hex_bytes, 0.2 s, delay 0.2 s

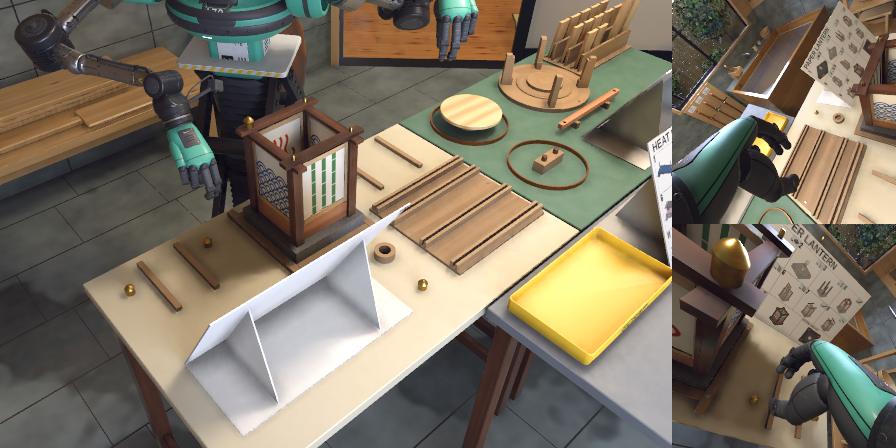R -269 816 1014, -1 100 2, 56 3 -83, 36, tips 15 21 125, 24 72 126, 6 73 125, -10 40 66, -21 39 60. L 228 598 1205, 0 100 0, -11 0 99, 36, tips 15 -21 124, 24 -72 125, 6 -72 126, -10 -40 66, -21 -39 60. Base. Camera 980, 0 67 74, 100 -1 0

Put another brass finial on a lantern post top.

7C57FA9D68008008009F88008008008008008008008008008008008008008008008008008008008008009EF800800800800800800800800800800800800800800800800800800
